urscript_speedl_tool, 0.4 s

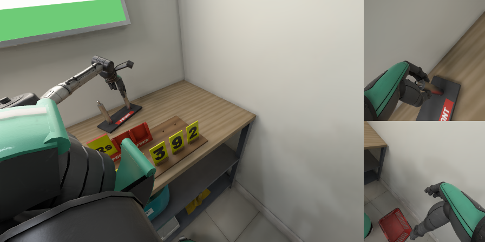R 339 92 -174, 0 100 -1, 61 0 79, 96, tips 15 -12 123, 21 106 124, 4 106 125, -13 107 122, -28 104 102. L -359 362 682, 0 100 0, 35 0 -94, 17, tips 16 -31 124, 24 -63 125, 6 -62 125, -10 -41 57, -21 -41 52. Base. Head 48 36. Camera 478, -6 65 75, 100 10 0

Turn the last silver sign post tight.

speedl(in_tool([0.000, 0.000, 0.000, 0.00, 0.00, 0.00]), a=5) # right
rq_move(0) # right
set_thumb([0.000, 0.000, 0.000]) # right
set_index([0.000, 0.000, 0.000]) # right
set_middle([0.000, 0.000, 0.000]) # right
set_ring([0.000, 0.000, 0.000]) # right
set_little([0.000, 0.000, 0.000]) # right
speedl(in_tool([-0.004, 0.002, 0.002, -0.01, -0.03, 1.69]), a=5) # left
rq_move(251) # left
set_thumb([-0.003, 0.000, -0.002]) # left
set_index([0.000, 0.000, 0.000]) # left
set_middle([0.000, 0.000, 0.000]) # left
set_ring([0.000, 0.000, 0.000]) # left
set_little([-0.002, -0.002, -0.003]) # left
set_base([0.000, 0.000, 0.000])
set_head([0.00, 0.00])
